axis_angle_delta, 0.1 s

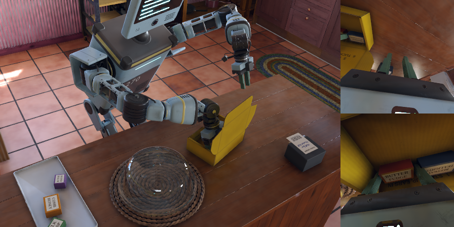R 638 -45 26, 34 2 -94, 0 100 2, 87. L 558 256 192, 34 0 -94, 2 100 1, 30. Base. Camera 1181 -1027 1104, -50 60 -63, 74 67 5

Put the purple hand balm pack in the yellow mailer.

right position: -0.1 0.0 2.3
left position: 0.0 0.0 0.0
base: 0.0 0.0 0.0
